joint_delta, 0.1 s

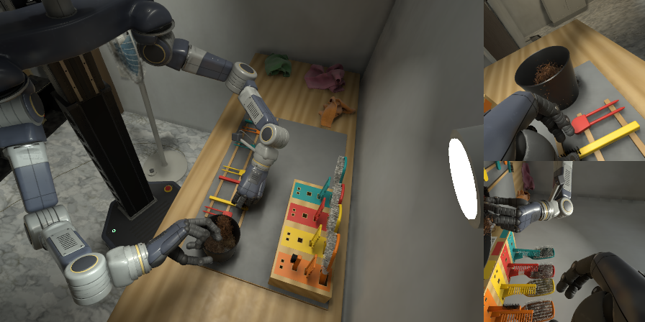R joints 28 47 -29 73 94 -74 -116, 625 -96 252, 72 51 -47, -37 86 35, 34, tips 15 22 124, 23 71 125, 6 71 125, -10 41 66, -21 39 60. L joints 44 64 -82 71 100 -68 -44, 515 126 75, -20 -13 -97, -40 92 -4, 20, tips 15 -29 124, 23 -64 125, 6 -64 125, -10 -40 66, -21 -39 60. Torso joints 581. Base. Camera 815 -242 850, -40 49 -78, 75 66 4

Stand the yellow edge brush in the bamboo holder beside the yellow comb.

R500500500500500500500500t500500500m500500500r500500499l500500500 L498491498493494505491501t500500500i499500500r500500500l499500500 B500500500
